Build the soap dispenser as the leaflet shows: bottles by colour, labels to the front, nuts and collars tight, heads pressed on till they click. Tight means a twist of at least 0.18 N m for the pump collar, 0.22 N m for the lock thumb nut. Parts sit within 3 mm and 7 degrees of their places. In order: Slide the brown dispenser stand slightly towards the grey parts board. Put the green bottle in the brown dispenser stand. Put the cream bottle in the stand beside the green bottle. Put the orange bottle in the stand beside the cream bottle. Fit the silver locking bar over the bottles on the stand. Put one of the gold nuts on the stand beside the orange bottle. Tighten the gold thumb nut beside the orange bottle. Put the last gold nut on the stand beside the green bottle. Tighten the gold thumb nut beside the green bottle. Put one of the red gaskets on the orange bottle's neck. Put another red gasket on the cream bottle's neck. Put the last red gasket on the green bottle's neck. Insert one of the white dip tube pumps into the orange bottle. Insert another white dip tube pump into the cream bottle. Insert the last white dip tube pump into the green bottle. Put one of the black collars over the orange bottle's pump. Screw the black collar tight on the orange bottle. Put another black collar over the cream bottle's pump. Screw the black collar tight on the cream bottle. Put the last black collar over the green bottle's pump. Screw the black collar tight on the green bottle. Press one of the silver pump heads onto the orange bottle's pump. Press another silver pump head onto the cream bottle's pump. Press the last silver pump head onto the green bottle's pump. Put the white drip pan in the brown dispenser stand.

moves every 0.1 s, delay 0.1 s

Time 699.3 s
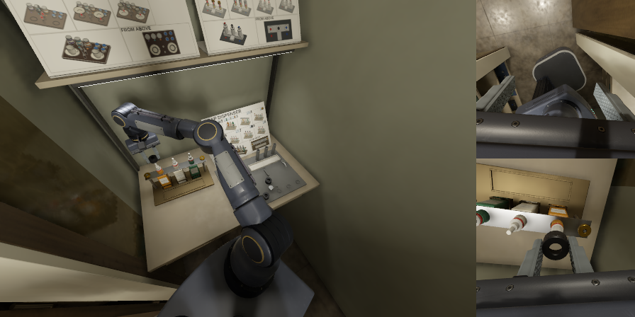C548 R401637370500600500422500438034e477585349 L399600195500600500480500598110e471547164 E455548

R498498501
hold
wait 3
R502499500
hold
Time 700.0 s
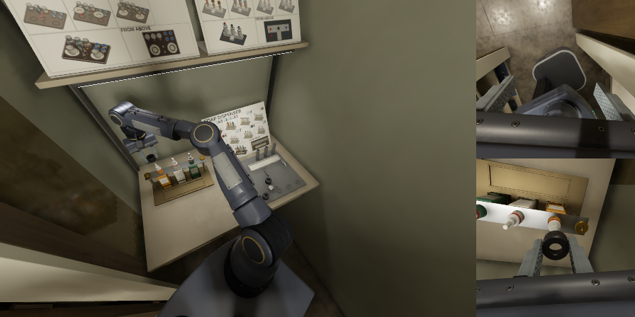C548 R400636370500600500423500437034e474586348 L399600195500600500480500598110e471547164 E455548

R502499499
hold
hold
hold
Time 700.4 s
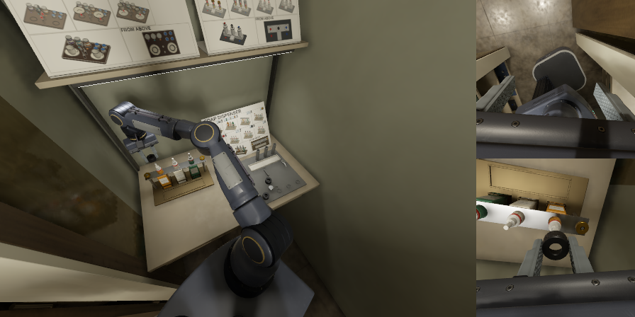C548 R400636370500600500423500437034e475586348 L399600195500600500480500598110e471547164 E455548

R501504500
R501511501
R502520501500501499500e501512505
R502525501
R501528501
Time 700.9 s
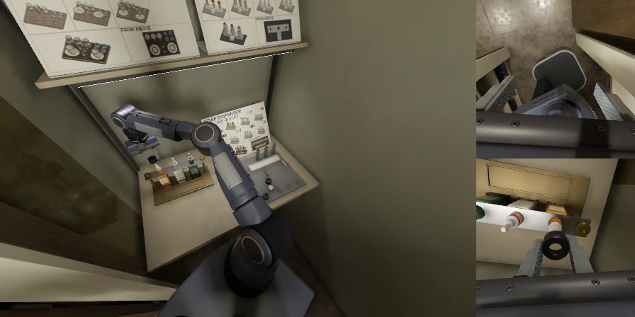C548 R400640370500600500422500437034e475588349 L399600195500600500480500598110e471547164 E455548

R501525500
R501519500
R502512500
R501507500
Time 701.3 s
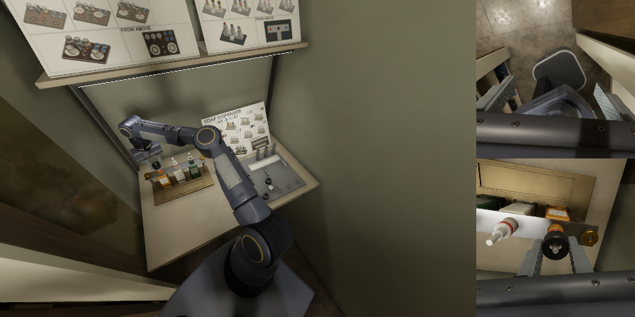C548 R400652371501600500422501437034e476593351 L399600195500600500480500598110e471547164 E455548

R501506499
R501506499
R501506500
R501506500
